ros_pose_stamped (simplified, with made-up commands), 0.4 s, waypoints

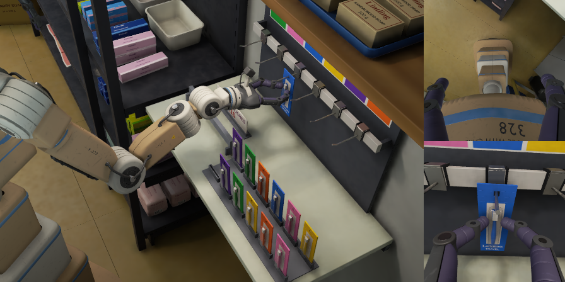R 570 -630 223, 79 -58 -20, -59 -81 1, 15, tips 0 -16 146, 0 16 147. L 283 -26 437, 0 0 -100, 0 -100 0, 126, tips 0 75 146, 0 -74 147. Base. Camera -442 -917 1124, 61 30 -73, 45 -89 1
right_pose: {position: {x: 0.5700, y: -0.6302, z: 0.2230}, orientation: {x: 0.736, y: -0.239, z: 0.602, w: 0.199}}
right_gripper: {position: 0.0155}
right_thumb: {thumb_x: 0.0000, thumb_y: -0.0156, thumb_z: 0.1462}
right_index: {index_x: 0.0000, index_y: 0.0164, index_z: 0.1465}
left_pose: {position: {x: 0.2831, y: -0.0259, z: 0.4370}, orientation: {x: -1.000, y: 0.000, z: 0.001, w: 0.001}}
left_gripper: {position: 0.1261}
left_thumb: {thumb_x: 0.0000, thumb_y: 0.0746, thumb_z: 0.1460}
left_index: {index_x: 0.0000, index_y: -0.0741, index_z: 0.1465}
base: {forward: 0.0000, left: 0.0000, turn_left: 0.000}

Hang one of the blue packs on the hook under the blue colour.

right_pose: {position: {x: 0.5712, y: -0.6313, z: 0.2210}, orientation: {x: 0.735, y: -0.242, z: 0.600, w: 0.200}}
right_gripper: {position: 0.0179}
right_thumb: {thumb_x: 0.0000, thumb_y: -0.0182, thumb_z: 0.1462}
right_index: {index_x: 0.0000, index_y: 0.0187, index_z: 0.1466}
left_pose: {position: {x: 0.2836, y: -0.0259, z: 0.4367}, orientation: {x: -1.000, y: 0.000, z: 0.001, w: 0.000}}
base: {forward: 0.0002, left: 0.0001, turn_left: 0.001}
